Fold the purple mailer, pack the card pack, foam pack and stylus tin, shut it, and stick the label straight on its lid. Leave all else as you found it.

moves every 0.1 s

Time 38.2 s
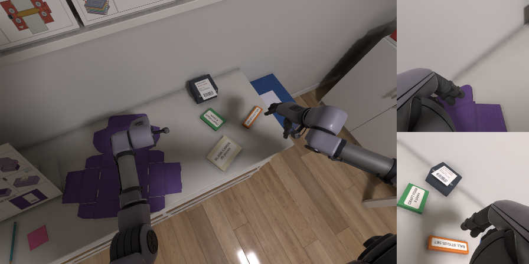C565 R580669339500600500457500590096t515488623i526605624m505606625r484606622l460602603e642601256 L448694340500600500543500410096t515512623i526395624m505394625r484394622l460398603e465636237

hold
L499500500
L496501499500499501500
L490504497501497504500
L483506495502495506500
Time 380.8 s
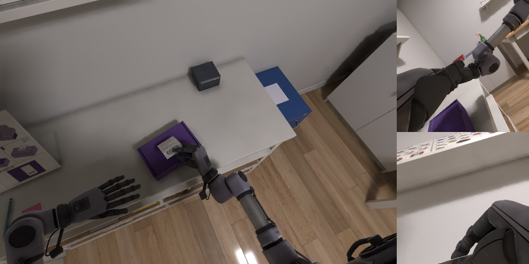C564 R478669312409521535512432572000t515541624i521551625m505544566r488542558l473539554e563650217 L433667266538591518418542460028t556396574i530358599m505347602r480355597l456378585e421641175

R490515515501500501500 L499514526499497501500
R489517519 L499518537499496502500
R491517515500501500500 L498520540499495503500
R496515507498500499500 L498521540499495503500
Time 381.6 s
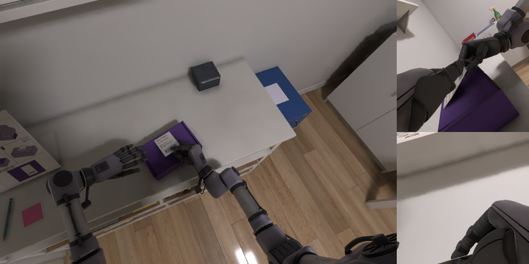C564 R474682318410526535511435575000t515541624i521551625m505544566r488542558l473539554e559651228 L431685300530593519423536447029t556396574i530358599m505347602r480355597l456378585e437645210

R503509496497500497500 L500516531500496502500
R501506498 L511516526
L523516522
L531517522500499501500
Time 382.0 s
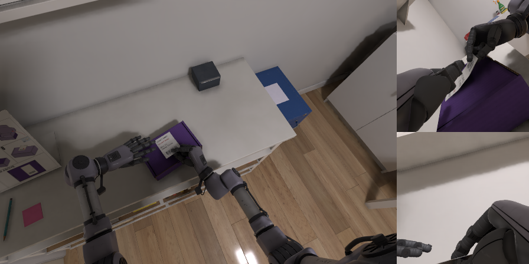C564 R475684317410528534509436576000t515541624i521551625m505544566r488542558l473539554e559651227 L437692311529594520424535445029t556396574i530358599m505347602r480355597l456378585e442642221

L531518522
L523519516
L513518509
L506516503
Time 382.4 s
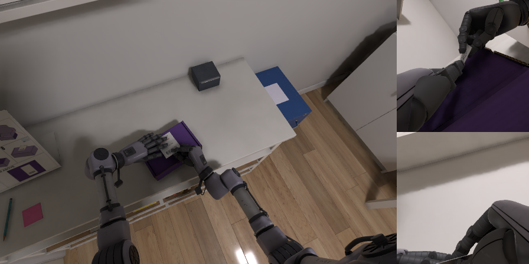C564 R475684317410528534509436576000t515541624i521551625m505544566r488542558l473539554e559651227 L446701317528594520424534445029t556396574i530358599m505347602r480355597l456378585e448640229

L502514501
L500514500i500499498
L499514499500500501500
Rt503505498r500500501 L500511498i499504504m500502502
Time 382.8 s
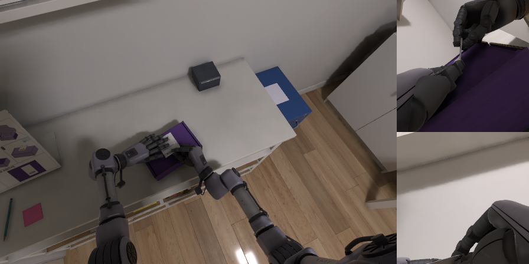C564 R474684318410528534509436576000t514540624i521551625m505544566r488542558l473539554e560651227 L446704318530593522425537446032t556396574i531354593m505344598r480353594l456378585e447639231

Rt503506498i499495498 Li499505505m500503504r500502503
Rt503508497i499494497m500501499r500500499l500501499 L500507497i499505505
R501499499t503509497i499493497m500501498r500501498l500501498 Li499506505m500504505r500504504
Rt500499500i500502500m500499500r500500501l500499500 Lm500505506r500503504
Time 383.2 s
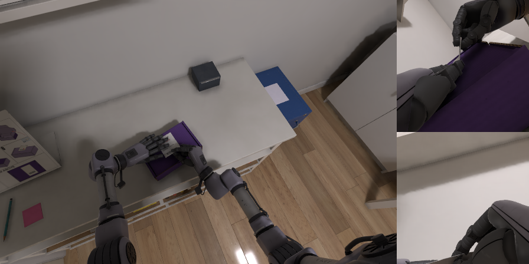C564 R474684318410528534509436576000t515541624i521551625m505545565r488542558l472540552e559651227 L447705318530593523425538446033t556396574i531353592m505344598r480353595l456378585e446639230

Rt500499500m500499501r500500501l500499501 Li499506505r501504505
Ri500502500 Li499507506m500506507r501505506
Ri500502500 Li499506507
Rt501501500i500502500 Lm500507508r501506506
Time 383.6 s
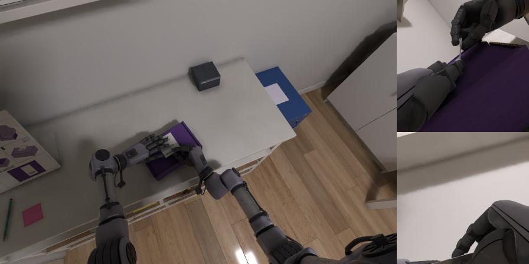C564 R475684318410528534509436576000t514539624i521553625m505544566r488542559l473539554e560651227 L447704318530593523425538446032t556396574i531355593m505344599r480353595l456378585e446639230

Ri500502500 Li499506507m500508509
Ri500502500 Li499506508r501506507
Ri500503501 Li499506508m500508509r501505506
Ri500503501 Li499507508m500509510r501506507
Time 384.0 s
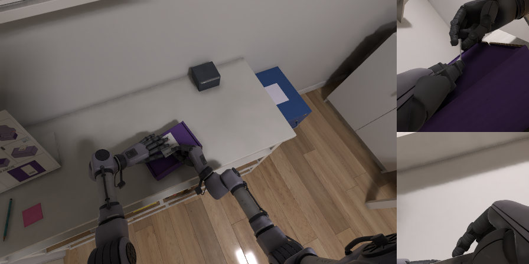C564 R475684318410528534509436576000t514539624i521556625m505544566r488542559l473539554e560651227 L447704318530592523425538446031t556396574i531355594m505345600r480354596l456378585e446639230

Ri500503501 Li499507508
Ri500502500 Li499506507m500509510r501506507
Ri500502500 Li499506507m500509510r501506507
Ri500503500
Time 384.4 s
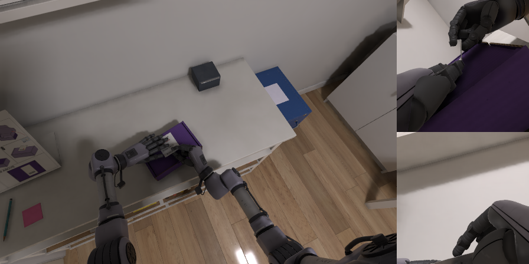C564 R475684318410528534509436576000t514538624i521559626m505544566r488542559l473539554e560651227 L447704318531592523425538446030t556396574i530356595m505345601r480355597l456378585e446639230

Ri500504501 Li499507507m500509509r501507507
R502501497i501504501 Li499507508r501506507
R504501495i501504501 Li499507508m500509509r501506507
R504501493 Li499507508m500510509
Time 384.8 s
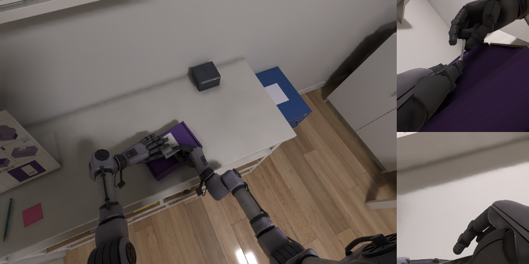C564 R475684317410528534509436576001t513538624i522564627m505544566r488542559l473539554e560651226 L447704318531592524425539447030t556396574i530356595m505346601r480355598l456378585e446639230

R504500493i500503500 Lm500510510r501507507
R505500493i500503500 Li499508509r501508507
R505501492i500503500 Lm500510510r501507506
R506501491i500504500 Lr501506505
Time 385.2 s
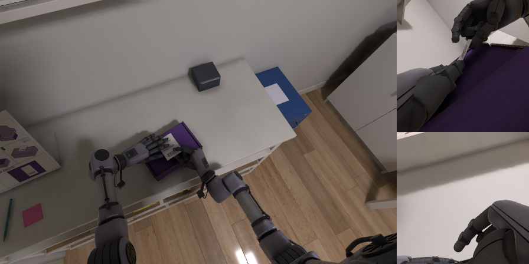C564 R477684315410528535509436576002t512538624i522568627m505544566r488542559l473539554e561651224 L447704318531592524425539447029t556396574i530356597m505347602r480356598l456378585e446639230

R506501491i500504500 Li499508508m500509509r501506506
R509499487i501505500 Lr501505505
R513498481499500500500i501505501
R519495473498500500500i501505501 Lm500509509
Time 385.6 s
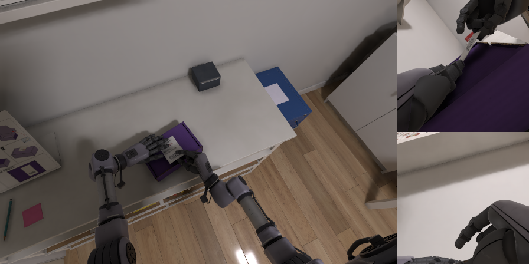C564 R480683309410528534510437577005t513539624i523574628m505544566r488542559l473539554e564650219 L447704318531592524425539447029t556396574i530358598m505347602r480356598l456378585e446639230

R523491467498499499500i500505500 Lr501505506
R522490468i500502500 Li499506506
R518491473499500499500i500502500
R510495484i500502500
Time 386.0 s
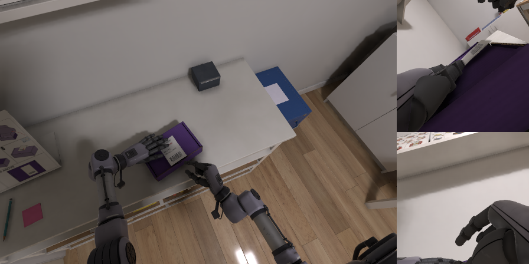C564 R489680297411531533508438578006t515540624i523577628m505544566r488542559l473539554e572645205 L447704318531592524425539447029t556396574i530358598m505347602r480356598l456378585e446639230

R503498494i500502500
Ri500502500 Li499506506
Ri500502500
Ri500502500 Li499505506
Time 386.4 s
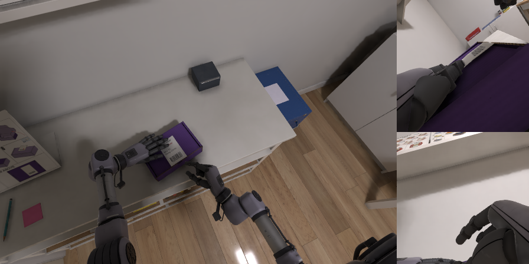C564 R490679296411531533508438578007t515540624i523580628m505544566r488542559l473539554e573645204 L447704318531592524425539447029t556396574i530357597m505347602r480356598l456378585e446639230

Ri500502500 L499506496m500509510
Ri500502500 L499500497r501505506
Ri500502500 L502496495i499505505r501505505
Ri500502500 L506494490i499505505r501503504
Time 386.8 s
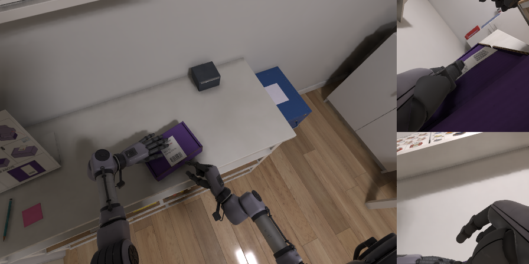C564 R489679296411531533508438578008t515540624i524582628m505544566r488542559l473539554e573645204 L447702317529593522425537446025t556396574i530361602m505350607r480359602l456378585e448640229

Ri500502499 L511496485i499504504m500508507r500501501
Ri500502499 L515499482498499501500i500498498m500506505r500498498
Ri500502499 L513504485i501495494r500497496
Ri500502499 L508509491i501494494m500502502r499495493
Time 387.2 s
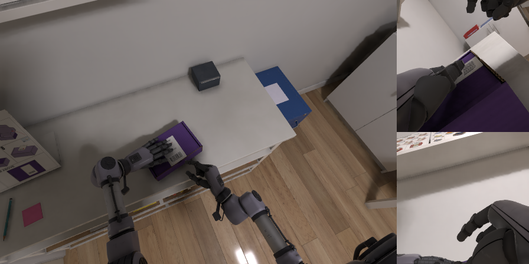C564 R490679296411531533508438578010t515540624i524585627m505544566r488542559l473539554e573645204 L452701311528593522425536444025t556396574i530359600m505352608r480359603l456378585e454644222

Ri500502499 L503512495i500496496m500502502
Ri500502499 L501514497m500501502r500496495
R501501500 Li500499498m500502502r500497496
L502506498i500501500m500504504
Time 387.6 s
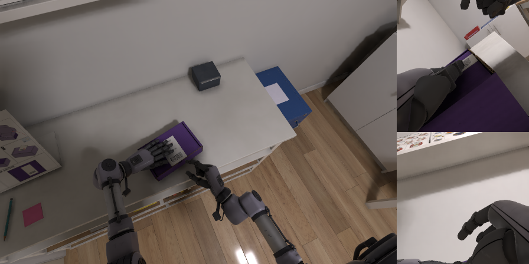C564 R489679296411531533508438578011t515540624i524587625m505544566r488542559l473539554e573645204 L452704311530593523426538445029t556396574i530357597m505346602r480355597l456378585e453644221

L502500498i500500499m500504504r500500498
L502496497r500499498
L505494494m500502501r500499496
L509495488m500501500r500500499
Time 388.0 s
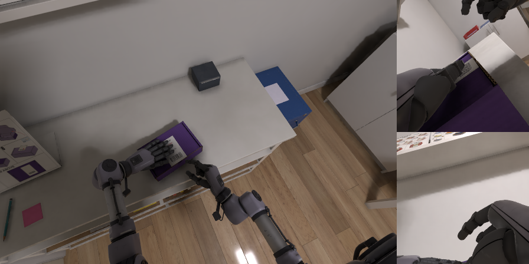C564 R489679296411531533508438578011t515540624i524587625m505544566r488542559l473539554e573645204 L453701309529593522425536444026t556396574i530359600m505351608r480356598l456378585e455645220

L512498483m500499498r500499499
L512502483m500498496r500499500
L509505488m500497495
L504510494m500497494
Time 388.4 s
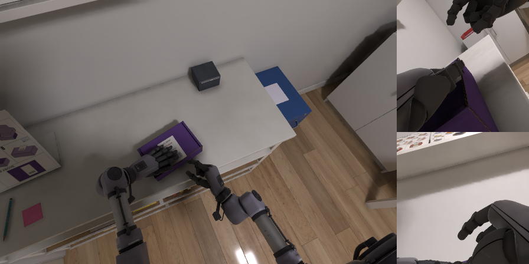C564 R490679296411531533508438578011t515540624i524587625m505544566r488542559l473539554e573645204 L458702304528594521425535444026t556396574i530359600m505350606r480355597l456378585e461647214

L501512498m500497494
L500510499i500498498m500499496
L500505499i500500499m500499496r500499499
L500500499i500503503m500501500
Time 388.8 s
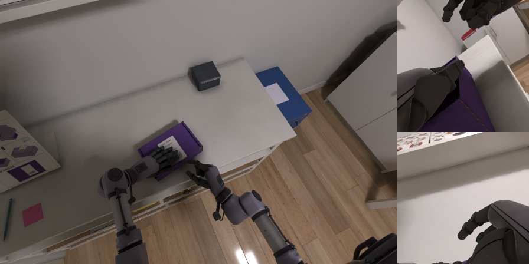C564 R490679296411531533508438578011t515540624i524587625m505544566r488542559l473539554e573645204 L458704303529593522425536445030t556396574i530356596m505345597r480353595l456378585e460647214

L500495499i500503503m500501502
L501491499i500501499m500501504
L500492499i500499497m500499501
L500495500m500501502
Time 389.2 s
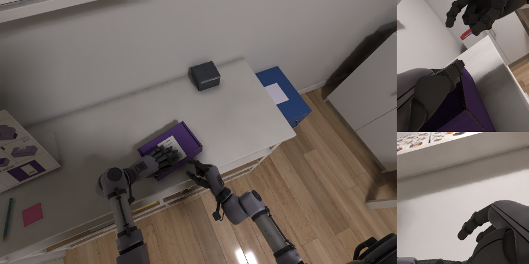C564 R490679296411531533508438578011t515540624i524587625m505544566r488542559l473539554e573645204 L458701303528594521425535444029t556396574i530359600m505345600r480353595l456378585e461648213

Lm500501502
hold
hold
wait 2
L499500501
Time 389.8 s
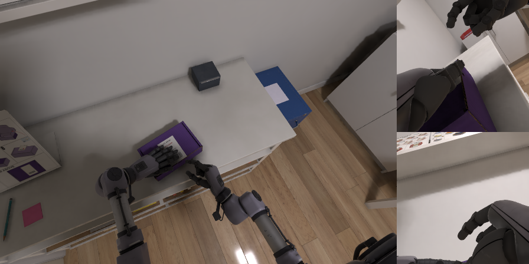C564 R490679296411531533508438578011t515540624i524587625m505544566r488542559l473539554e573645204 L458701303528594520425535444028t556396574i530359600m505347602r480353595l456378585e461648213

hold
L500500501
hold
hold
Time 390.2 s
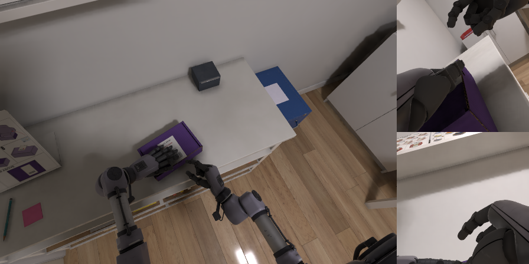C564 R490679296411531533508438578011t515540624i524587625m505544566r488542559l473539554e573645204 L458701303528594520425535444028t556396574i530359600m505347602r480353595l456378585e461647214

R502499497t500486501i499486500m500499507r500498507l500499505 L500489499
R504498495t500477500i499490500 L498478497
R505497493t501476500i500496500m500500506l500499505 L490475491
R505496492t501481500i501506500m500501503l500500502 L479478484
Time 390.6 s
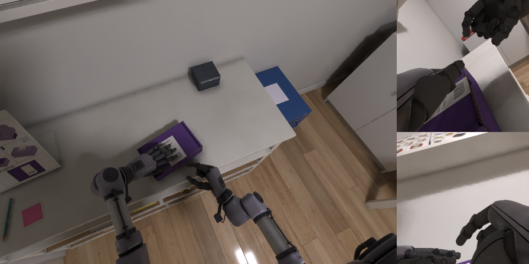C564 R491678294411531533508438578025t515520624i523577626m505543573r489540566l473538559e574644202 L456693302528594521425535444028t556396574i530359600m505347602r480353595l456378585e461648211

R505496491t500486500i501510500 L470481477
R506495491t500488500i501511500 L467485474
R507495490t500488500i501511500 L466486474
R507495490t500489500i501510500 L464487474
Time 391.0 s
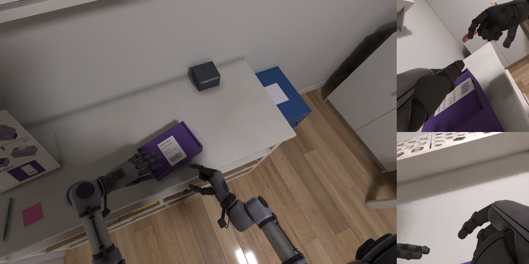C564 R494676290411531533508438578049t515503625i524591626m505543574r489540566l473538560e577642198 L442686291527594521424534444028t556396574i530359600m505347602r480353595l456378585e449650201

R506496491t500489500i501510500 L464487474
R505496493t500490499i501509500 L466487474
R505497493t500492498i501507499 L468487476
R503498494t500496499 L474490480
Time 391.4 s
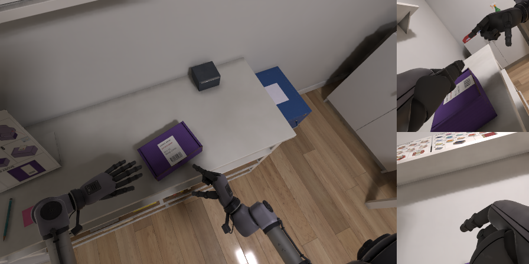C564 R496675287411531533508438578069t515490624i526603625m505543574r489540566l473538560e580640195 L427680280528594520424534444028t556396574i530359600m505347602r480353595l456378585e431646188

R502498497 L486495490
L495499497
hold
hold
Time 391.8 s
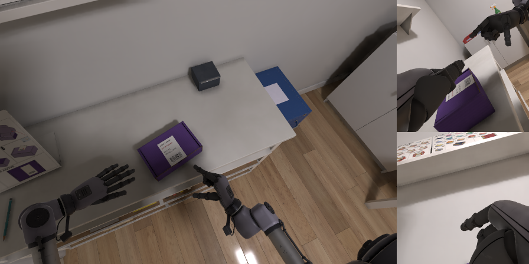C564 R497674286411531533508438578071t515488623i526604625m505543574r489540566l473538560e581639195 L424678277528594521425535444028t556396574i530359600m505347602r480353595l456378585e426644185

hold
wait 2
R499500501
hold
hold
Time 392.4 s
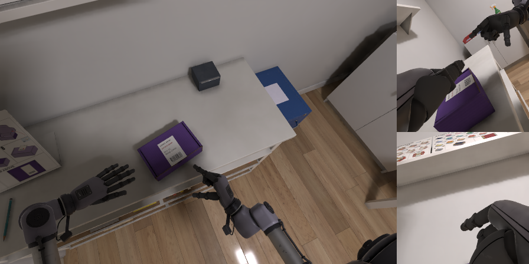C564 R497674286411531533508438578071t515488623i526604625m505543574r489540566l473538560e580639195 L424679277528594520425535444028t556396574i530359600m505347602r480353595l456378585e427644185

hold
L511506511
L523512522
R502500501 L531515529
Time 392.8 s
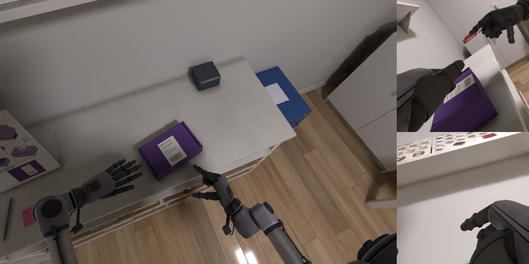C564 R497674286411531534508438578071t515488623i526604625m505543574r489540566l473538560e580639195 L430682283528594520425535444028t556396574i530359600m505347602r480353595l456378585e433647191

L531516529
L531517530
L533517532
L533517531
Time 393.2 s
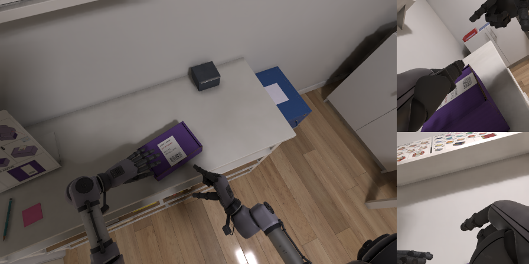C564 R497674286411531534508438578071t515488623i526604625m505543574r489540566l473538560e580639195 L444690297528594520425535444028t556396574i530359600m505347602r480353595l456378585e449649205

L531517529
L524519523
L515521516
L507520508
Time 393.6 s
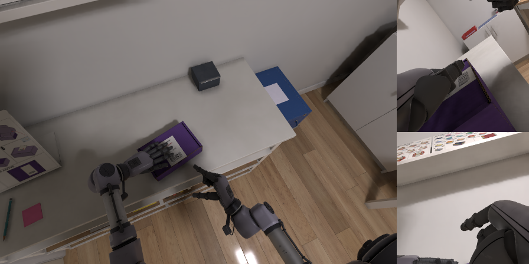C564 R497674286411531534508438578071t515488623i526604625m505543574r489540566l473538560e580639195 L453697305528594520425534444028t556396574i530359600m505347602r480353595l456378585e457647216

L502518503
L498513502
L497509503
L496504504
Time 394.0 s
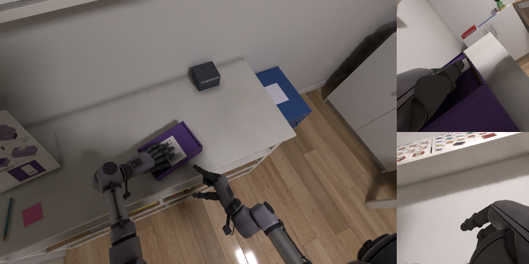C564 R497674286411531533508438578071t515488623i526604625m505543574r489540566l473538560e580639195 L453703307528594521425535445030t556396574i530357598m505346601r480353595l456378585e456646218

L496502504
L495502505i500499498m500501501
L496502505i500499498
L497501503i500499498m500502502
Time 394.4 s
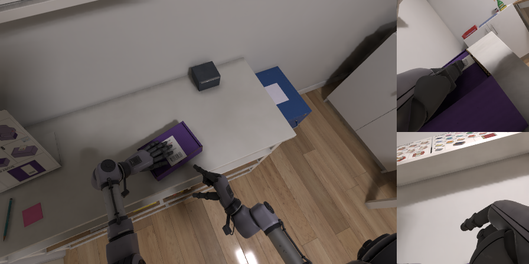C564 R497674286411531533508438578071t515488623i526604625m505543574r489540566l473538560e580639195 L451703309529593521425536445030t556396574i530357597m505345600r480353595l456378585e454645220

Li500500498
Li500500497m500503503
hold
L500502500i500502499
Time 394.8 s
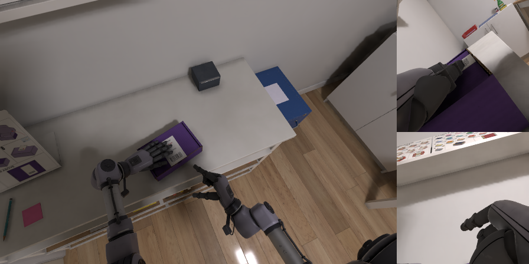C564 R497674286411531533508438578071t515488623i526604625m505543574r489540566l473538560e580639195 L451704309528594521425535445030t556396574i530357595m505345600r480353595l456378585e453645221

L500506500i500500499
L500509499i500500501m500503504r500501501
L500509499i500500502m500503504
L500509499l500500501
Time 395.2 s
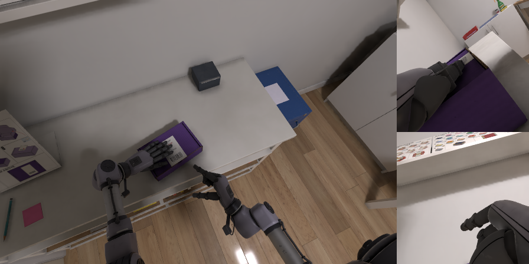C564 R497674286411531533508438578071t515488623i526604625m505543574r489540566l473538560e580639195 L451705310529593523425537446032t556396574i531354593m505343597r479352593l455377583e453644221

Li500502504m500506507
Li499504505r500504505
L500501498i499504506m500507508r501505505l500501501
L500495498m500507508r501505506l500501501
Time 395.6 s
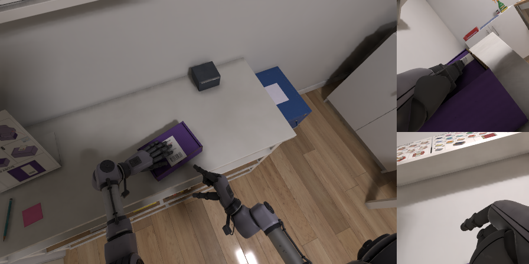C564 R497674286411531533508438578071t515488623i526604625m505543574r489540566l473538560e580639195 L451704310530593523425537445031t556396574i530355595m505345599r480354595l456377584e452644221

L502491496i499504505m500507508r501507507l500502502
L504490493i499505505m500506508l500501501
L509493487i500500499m500505506r500501501
L513498483i500498497m500501501r500498498
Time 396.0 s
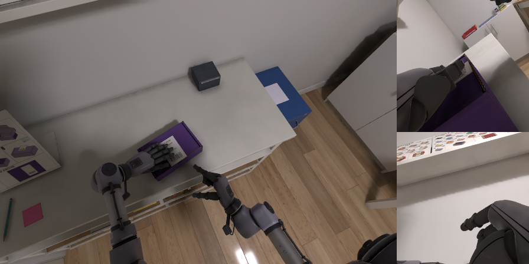C564 R497674286411531533508438578071t515488623i526604625m505543574r489540566l473538560e581639195 L454701306528594521425535444026t556396574i530359599m505352608r480358600l456378585e456646217

L510505486m500498497r500497498
L505510493m500496496r500498498
L501512498m500497497r500499499
L501513499m500499498
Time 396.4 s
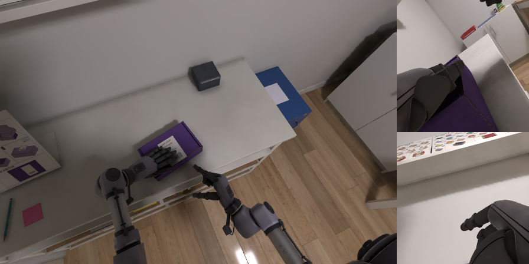C564 R497674286411531533508438578071t515488623i526604625m505543574r489540566l473538560e581639195 L456704303529593522425536445031t556396574i530356596m505344600r480354595l456378585e459647214

L501512499499500501500i500501501m500500499
L500510498i500501502
Li500501502m500502503
L501508498i500502503m500504505
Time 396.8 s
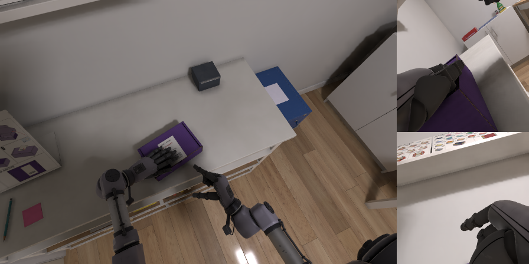C564 R497674286411531533508438578071t515488623i526604625m505543574r489540566l473538560e580639195 L456705303529593523425537445033t556396574i531354593m505343597r480352593l455377583e458647213

Li500503504m500505506r500504505l501502503
Li499505506
Lr501505506
Li499505506r501505507l500501501
L500507498m500505506r501506507
L500502498l500501501
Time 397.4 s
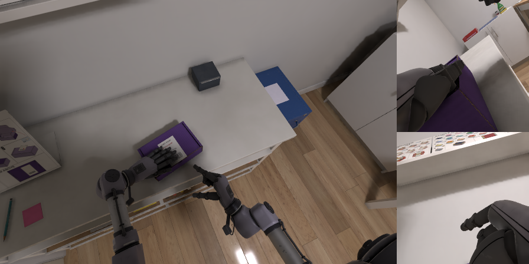C564 R497674286411531533508438578071t515488623i526604625m505543574r489540566l473538560e581639195 L456705303530592524425538445032t556396574i531355595m505344598r480353595l455377584e458647213

L500497498t500500501m500505506r501507508l501503503
L500492498m500506507
L500488498i500503504m500505506r501505506l500501500
L500479498i500501501r501504504l500499499
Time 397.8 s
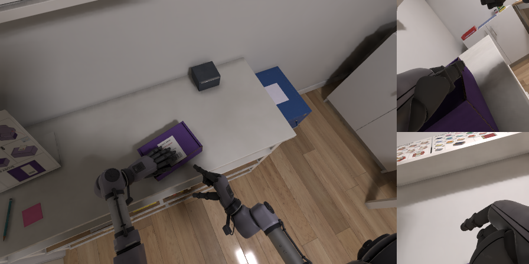C564 R497674286411531533508438578071t515488623i526604625m505543574r489540566l473538560e580639195 L456701303528594521425535444027t556396575i530359600m505350605r480359602l456380587e460648213

L497471497i500499498m500498498r500499498
L484471488i500500499m500497496r500496495l500499499
L471476477i500496495m500497496
L463481470r500497497
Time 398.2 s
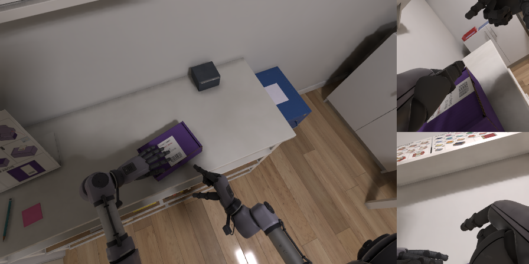C564 R497674286411531533508438578071t515488623i526604625m505543574r489540566l473538560e581639195 L449690297527594521424534444027t556396575i530361602m505348603r480357599l456378585e456649207

L460483469m500499499
L459484469
L460484470
L463485472i500501500
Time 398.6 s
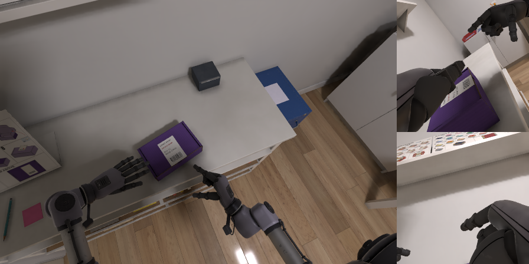C564 R497674286411531533508438578071t515488623i526604625m505543574r489540566l473538560e581639195 L432682284527594521424534444028t556396575i530360601m505347602r480355597l456378585e438648193

L468487476i500497496
L482493486
hold
L500500500
